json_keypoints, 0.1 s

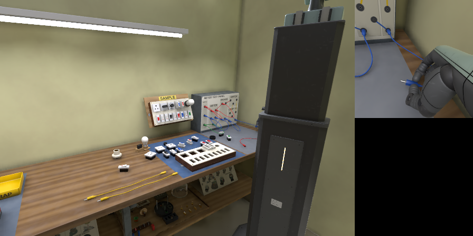R 546 336 43, -21 34 -92, 86 51 -1, 0, tips 23 43 128, 25 70 130, 8 54 77, -13 51 68. Base. Camera -1081 -137 551, 74 62 -26, 64 -77 0
{"arm": {"points": [570.7, 295.8, 152.8, 537.3, 331.2, 42.7, 554.6, 341.3, 42.5], "thumb": [22.5, 43.4, 128.0], "index": [24.9, 69.5, 129.9], "middle": [8.3, 53.7, 76.7], "ring": [-13.4, 50.9, 68.2]}, "base": [0.0, 0.0, 0.000]}

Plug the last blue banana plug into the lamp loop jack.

{"arm": {"points": [561.8, 326.4, 165.7, 537.0, 368.2, 55.5, 555.9, 374.6, 55.5], "thumb": [23.5, 48.4, 125.0], "index": [24.9, 65.5, 127.9], "ring": [-13.5, 51.8, 67.2]}}
